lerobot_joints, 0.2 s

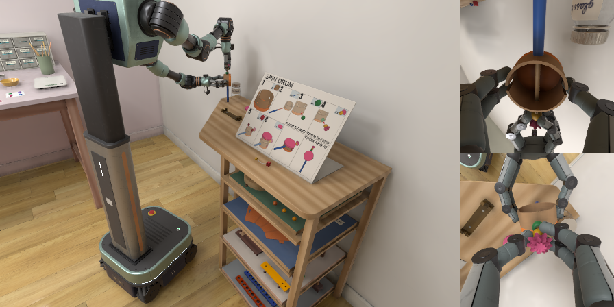R joints 56 -17 53 -12 -105 -20, 667 -91 1126, 9 -2 -100, 87 50 6, 7, tips 0 -13 145, 12 11 146, -12 12 146. L joints 40 -11 20 109 -59 135, 668 -81 1047, 49 -87 10, 86 50 8, 65, tips 0 42 146, 12 -40 147, -12 -41 147. Torso joints 879. Base. Camera -704 -1050 1544, 71 48 -52, 57 -82 3
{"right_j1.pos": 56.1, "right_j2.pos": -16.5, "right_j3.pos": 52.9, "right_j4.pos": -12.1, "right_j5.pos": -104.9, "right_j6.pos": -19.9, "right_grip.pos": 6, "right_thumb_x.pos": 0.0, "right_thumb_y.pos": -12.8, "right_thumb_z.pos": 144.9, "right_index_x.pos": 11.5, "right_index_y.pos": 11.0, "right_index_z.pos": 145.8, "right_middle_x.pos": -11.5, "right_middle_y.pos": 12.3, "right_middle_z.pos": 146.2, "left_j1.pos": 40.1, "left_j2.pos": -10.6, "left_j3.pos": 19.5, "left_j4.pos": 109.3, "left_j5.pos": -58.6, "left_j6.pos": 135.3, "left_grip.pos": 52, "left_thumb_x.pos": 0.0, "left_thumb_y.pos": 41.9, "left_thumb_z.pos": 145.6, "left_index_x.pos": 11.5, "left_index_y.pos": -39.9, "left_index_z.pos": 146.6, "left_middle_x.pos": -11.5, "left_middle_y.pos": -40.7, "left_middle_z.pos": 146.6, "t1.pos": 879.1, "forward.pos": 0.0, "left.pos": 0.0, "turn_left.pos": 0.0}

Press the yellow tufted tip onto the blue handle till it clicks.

{"right_j1.pos": 56.2, "right_j2.pos": -16.5, "right_j3.pos": 52.6, "right_j4.pos": -12.0, "right_j5.pos": -104.9, "right_j6.pos": -19.8, "right_grip.pos": 0, "right_thumb_x.pos": 0.0, "right_thumb_y.pos": 3.2, "right_thumb_z.pos": 137.4, "right_index_x.pos": 11.5, "right_index_y.pos": -0.1, "right_index_z.pos": 141.2, "right_middle_x.pos": -11.5, "right_middle_y.pos": -0.7, "right_middle_z.pos": 140.7, "left_j1.pos": 40.3, "left_j2.pos": -10.6, "left_j3.pos": 19.2, "left_j4.pos": 109.3, "left_j5.pos": -58.7, "left_j6.pos": 135.3, "left_grip.pos": 40, "left_thumb_x.pos": 0.0, "left_thumb_y.pos": 20.7, "left_thumb_z.pos": 142.4, "left_index_x.pos": 11.5, "left_index_y.pos": -24.9, "left_index_z.pos": 144.3, "left_middle_x.pos": -11.5, "left_middle_y.pos": -24.5, "left_middle_z.pos": 144.4, "t1.pos": 878.8, "forward.pos": 0.2, "left.pos": 0.1, "turn_left.pos": 0.0}
